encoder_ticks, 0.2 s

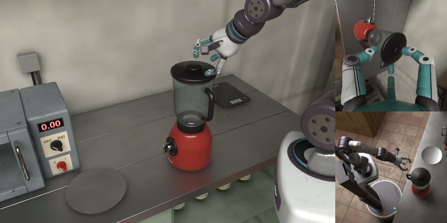R joints 30 -6 133 13 29, 362 -176 444, 56 -33 -76, 32 -75 57, 51, tips 0 -36 123, 26 15 122, -26 15 122. Torso joints 875. Camera 232 593 779, 25 -80 -54, -95 -30 0
2394,1975,3557,2197,2379,51,0,-36,123,26,15,122,-26,15,122,875

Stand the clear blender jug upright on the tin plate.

2419,2022,3544,2236,2284,50,0,-35,123,30,17,123,-30,17,123,875
